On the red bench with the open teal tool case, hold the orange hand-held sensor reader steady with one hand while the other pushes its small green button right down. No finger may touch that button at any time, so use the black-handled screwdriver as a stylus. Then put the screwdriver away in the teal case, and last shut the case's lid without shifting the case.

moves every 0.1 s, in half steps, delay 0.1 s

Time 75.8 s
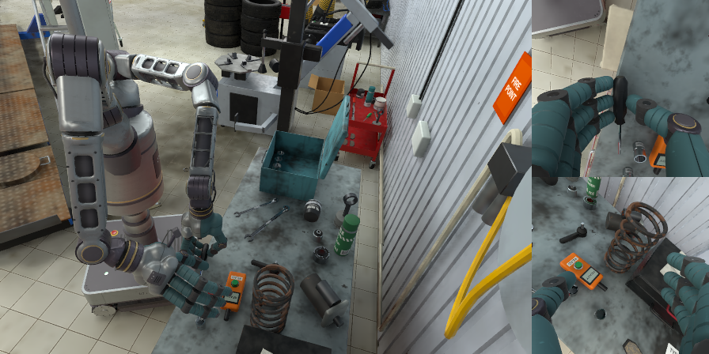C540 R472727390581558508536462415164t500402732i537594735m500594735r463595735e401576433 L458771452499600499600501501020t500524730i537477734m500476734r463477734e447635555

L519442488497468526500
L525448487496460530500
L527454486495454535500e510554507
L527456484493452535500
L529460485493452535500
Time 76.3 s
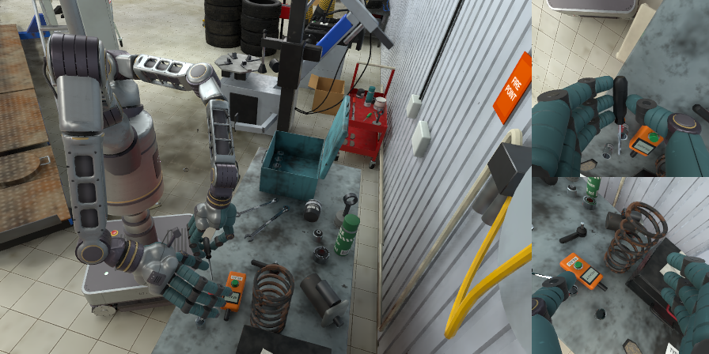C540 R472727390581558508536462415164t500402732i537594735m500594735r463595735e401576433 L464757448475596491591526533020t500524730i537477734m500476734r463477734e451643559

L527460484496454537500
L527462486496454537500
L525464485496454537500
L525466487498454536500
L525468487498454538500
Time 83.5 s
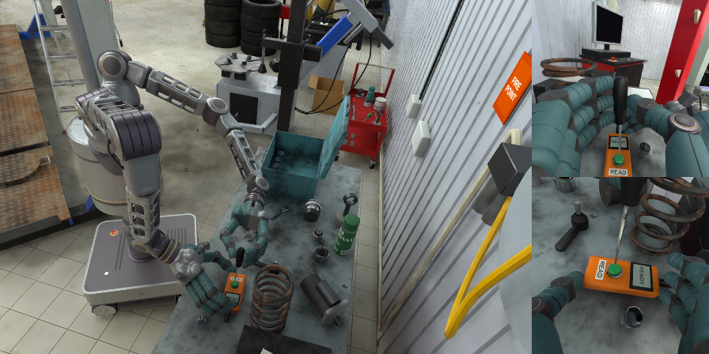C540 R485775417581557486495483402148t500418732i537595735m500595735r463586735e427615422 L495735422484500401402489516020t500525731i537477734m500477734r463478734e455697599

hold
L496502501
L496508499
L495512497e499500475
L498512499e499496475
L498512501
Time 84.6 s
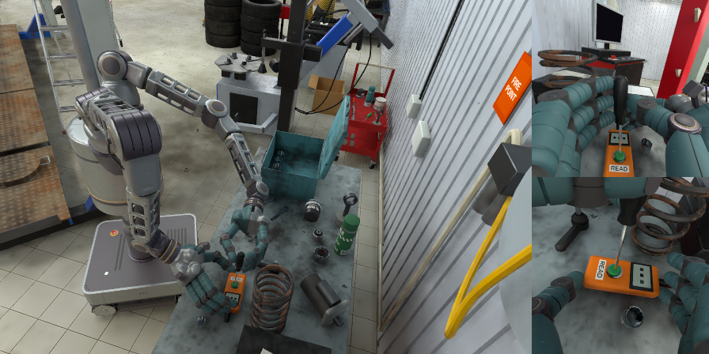C540 R485776417581557486495483402148t500418732i537595735m500595735r463587735e427615422 L495741422484499401402489516020t500525731i537477734m500477734r463478733e454697595

L497512503
hold
Lt500477490m500511496r500511496
hold
Rt500497500r500487501 L496510501
Rt500499500r500496500 L497498503
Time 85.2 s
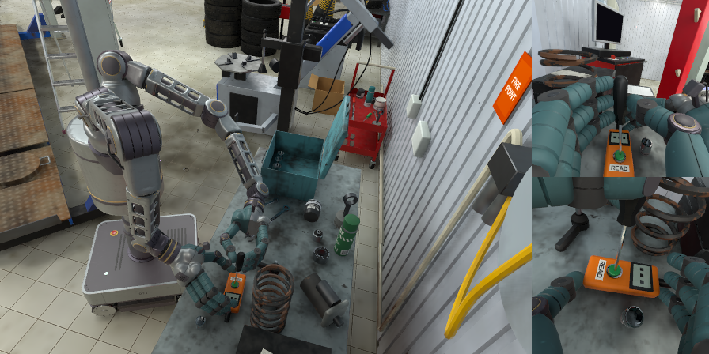C540 R485776417581557486495483402148t500418732i537595735m500595735r463587735e427616422 L496741422484499401402489516020t500525731i537477734m500477734r463478734e454697594

Rr500501500 L497482503
Rt500501500i500502500m500502500r500502500 L498464507
R495492504t500500501i500503500m500503500r500503500 L498452513503502497500
R488486503t500499500i500504500m500504500r500503500 L503440532507504494500
R480478504t500492500i500506500m500506500r500507500 L507436554510508493500
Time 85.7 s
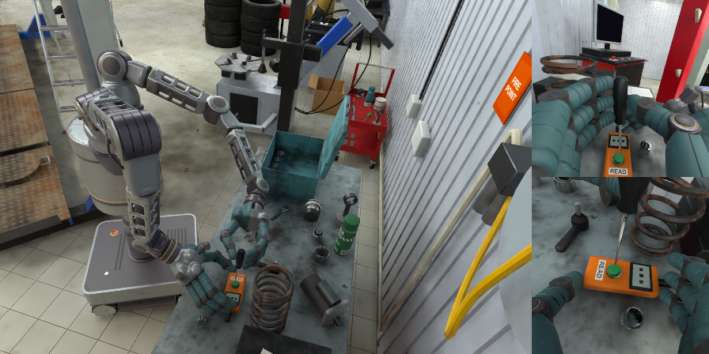C540 R485775417581557486495483402153t500415732i537597735m500597735r463589735e426614422 L496734423484501401402490516020t500525731i537477734m500477734r463478734e458689601

R468464505t500485500i500509500m500509500r500511500e479472498 L515440583518512489500
R458452506t500485500i500505500m500505500e470460498 L519446603523516485500
R448436500500500500500t500489500i500501500m500501500e461444503 L525450618525518485500
R440426494t500494500i500497500m500497500r500502499e454434505 L527454621527520484500
R440426486i500497500m500497500 L529460623531518485500
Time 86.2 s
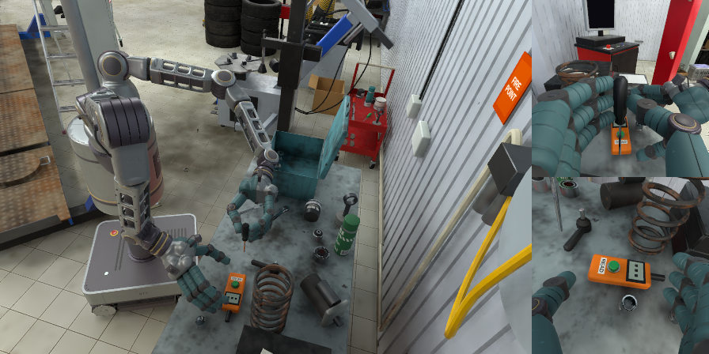C540 R475763417580558485495482402176t500399732i537604735m500604735r463600735e417601423 L501721447476520405403497524020t500525731i537477734m500477734r463478734e463658618

R445432482t500498500 L530460620531516485500
R460450484 L531466622533516484500
R472466489 L535470623533514486500
R486482494 L537472622533512486500
R493492498 L539478622534512488500
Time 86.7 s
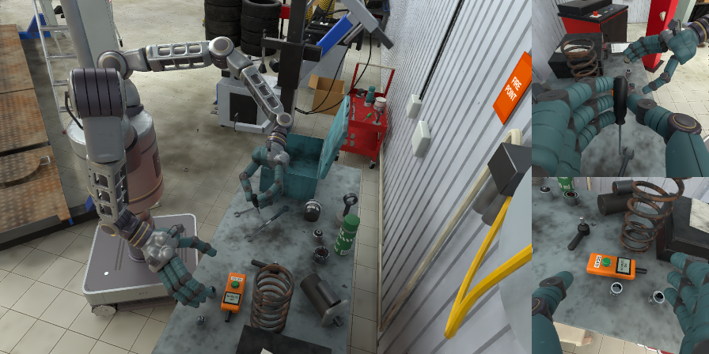C540 R464750414580558486495483402176t500396732i537601735m500601735r463601735e409590425 L510714480471548417406502534020t500525731i537477734m500477734r463478734e460627626

L541484621534510488500
L543488621536508488500
L543494621536506488500
L544496618536504488500
L548504617537502490500
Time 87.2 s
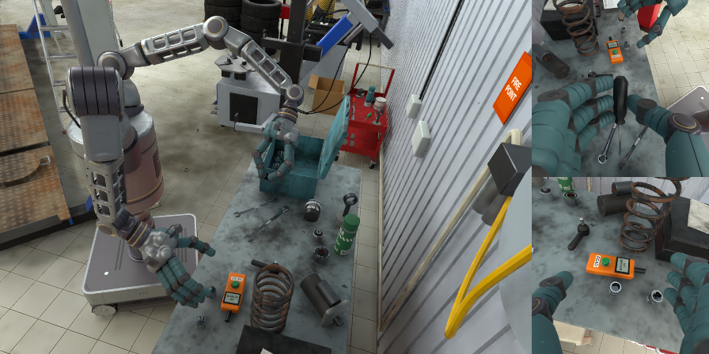C540 R464750413581558486495483402176t500396732i537601735m500601735r463601735e409590425 L521713511474572436408501539020t500525731i537477734m500477734r463478734e455611626

L550508617535500490500
L552512614534500488500
L552516614536498488500
L553518612536496488500
L553520612534494488500
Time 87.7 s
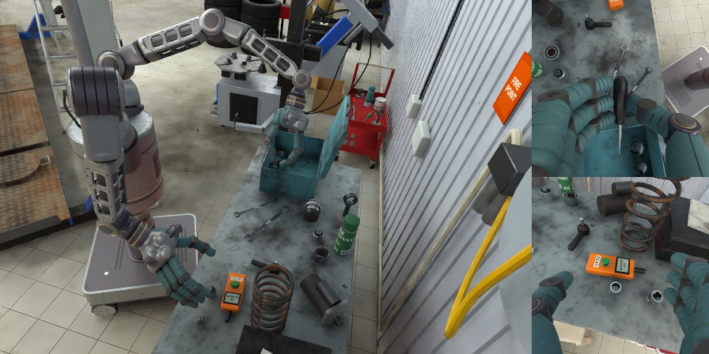C540 R464750413581558486495483402176t500396732i537601735m500601735r463601735e409590425 L536717542482590459407499538020t500525731i537477734m500477734r463478734e453605622

L555524611534492488500
L557526611534492488500
L556528609534490488500
L556528607532488489500
L548526594530490487500
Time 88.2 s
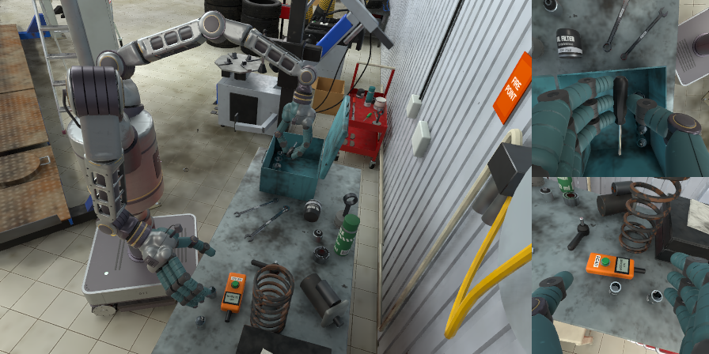C540 R464750413581558486495483402176t500396732i537601735m500601735r463601735e409590425 L551725571493598484405498530020t500525731i537477734m500477734r463478734e455608617

L542520582526492488500
L529514558520494490500
L519508538513496494500
L507502519507498496500
hold
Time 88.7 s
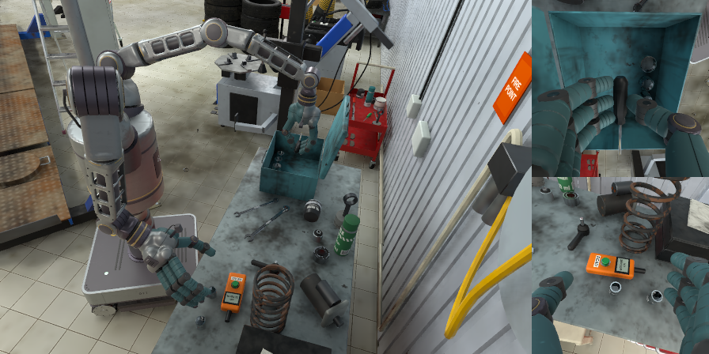C540 R464750413581558486495483402176t500396732i537601735m500601735r463601735e409590425 L560730588499600500403499523020t500525731i537477734m500477734r463478734e456612614

L498496501503500497500
hold
L498498501
L497508503
L497524503
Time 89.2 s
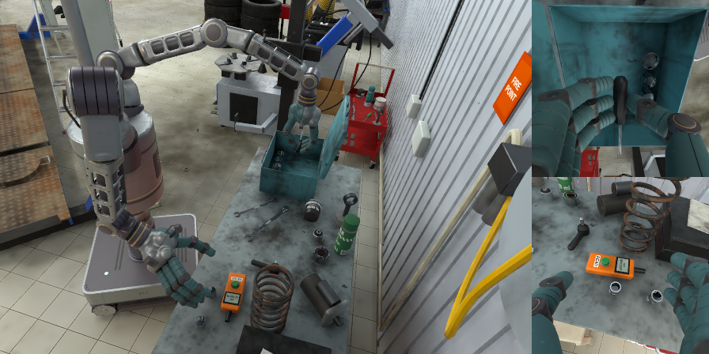C540 R464750413581558486495483402176t500396732i537601735m500601735r463601735e409590425 L561731588500600501403500523020t500525731i537477734m500477734r463478734e456612613

L496548501
L498570499499500498500
L499584498
L500590500
L498590501
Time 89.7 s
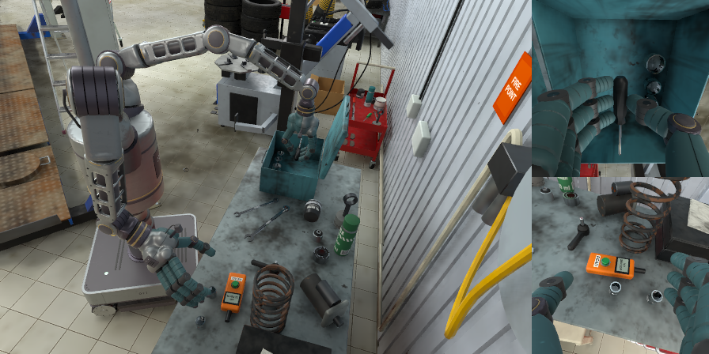C540 R464750413581558486495483402176t500396732i537601735m500601735r463601735e409590425 L561748587500600501403500523020t500525731i537477734m500477734r463478734e460622612

L498590501
L496586501
L497580503e512564499
L499564502e507556504
L498550501e506546498
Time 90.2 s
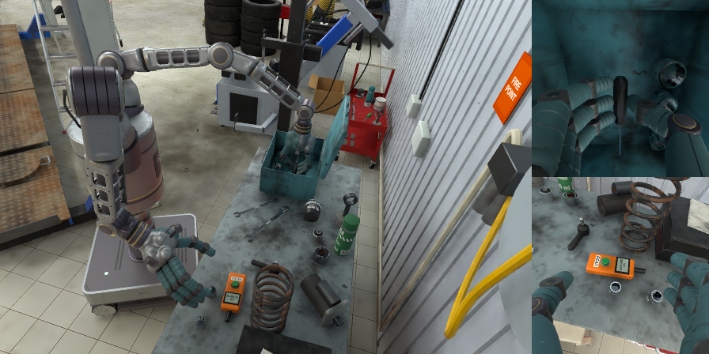C540 R464750413581558486495483402176t500396732i537601735m500601735r463601735e409590425 L561771587499600502403499523020t500525731i537477734m500477734r463478734e463638612

L498532501
L496518501
L497508503
L499504502
hold
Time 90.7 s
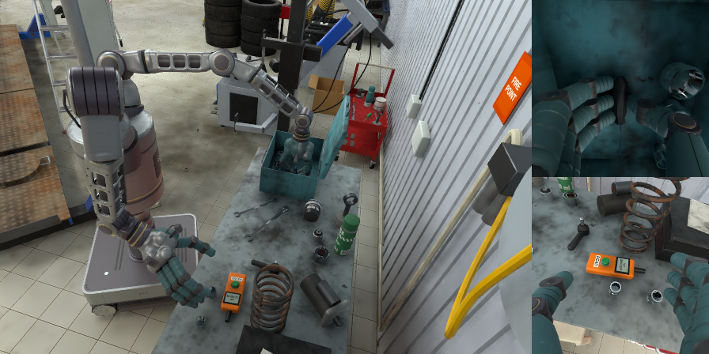C540 R464750413581558486495483402176t500396732i537601735m500601735r463601735e409590425 L561779587500600501403500523020t500525731i537477734m500477734r463478734e463641611

L496500501
hold
hold
L496498501500500500500t500484494i500508498m500509497r500509497
Lt500494498i500503499m500503499r500503499
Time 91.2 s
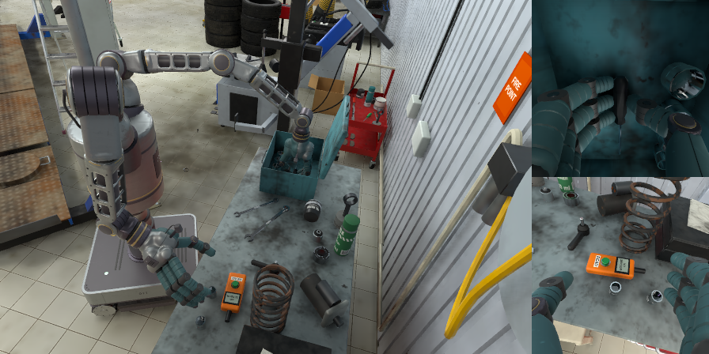C540 R464750413581558486495483402176t500396732i537601735m500601735r463601735e409590425 L561779587501600501403500523020t500525731i537477734m500477734r463477734e463641612

L496496501t500501500i500499500m500499500r500499500
L496494501t500501500i500499500m500499500r500499500
L498486501t500502500i500498500m500498500r500498500
L498472501t500502500i500498500m500498500r500498500
L499442502t500506500i500494500m500494500r500494500
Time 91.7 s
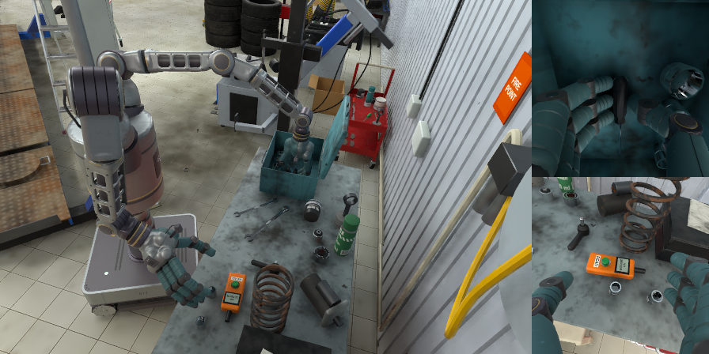C540 R464750413581558486495483402176t500396732i537601735m500601735r463601735e409590425 L561777587501600501403500523026t500528731i537474734m500474734r463475734e463639612

L497414503t500512500i500489500m500489500r500488500
L496388501t500517500i500484500m500484500r500484500
L496374501t500519500i500482500m500482500r500482500
L502366501498500501500t500520500i500481500m500481500r500481500
L509364502497500497500t500515500i500486500m500486500r500486500
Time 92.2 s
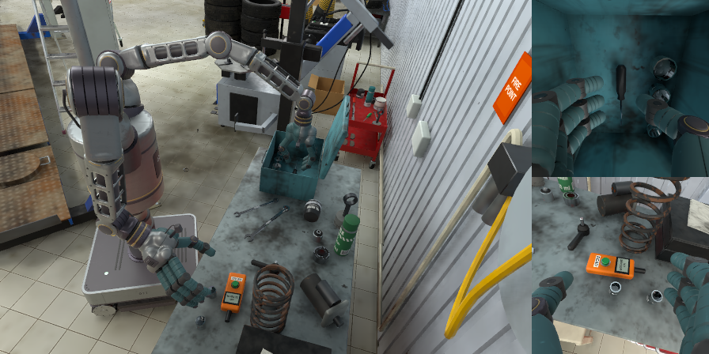C540 R464750413581558486495483402176t500396732i537601735m500601735r463601735e409590425 L562749587503600500403503523069t500550731i537452734m500452734r463453734e459619614

L518366503497500490500r500491500
L525368501496500485500
L530370502494500481500
L534370501494500479500
L534372501494500479500t500501501i500499501
